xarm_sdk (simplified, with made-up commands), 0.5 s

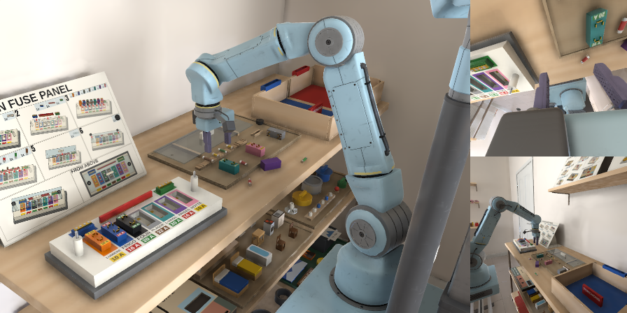R 517 26 121, -9 0 -100, -10 -99 0, 64. Base. Camera -158 892 677, 50 -73 -47, -81 -59 5
arm.set_servo_cartesian([517.1, 25.7, 121.3, 179.7, 5.0, -5.8])
arm.set_gripper_position(753)
base.move(0.0, 0.0, 0.0)

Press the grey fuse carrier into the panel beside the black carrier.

arm.set_servo_cartesian([512.7, -82.0, 113.9, 179.2, 20.2, 23.5])
base.move(0.0, 0.1, 0.0)
